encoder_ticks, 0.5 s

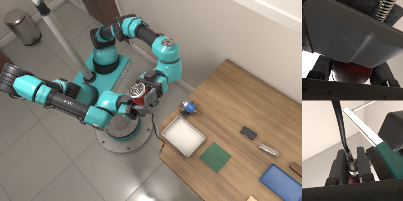R joints 4 8 105 157 42 0, 649 -273 596, 93 9 35, -9 100 -2, 18. L joints -34 52 32 87 65 -94, 629 -277 662, -15 -93 33, 97 -8 22, 60. Camera 952 -580 1396, -33 36 -87, 89 42 -16
2091,2134,3238,3832,2531,2049,18,1660,2644,2411,3036,2785,983,60

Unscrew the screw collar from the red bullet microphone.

2087,2134,3242,3853,2529,2031,33,1660,2645,2411,3038,2785,982,50
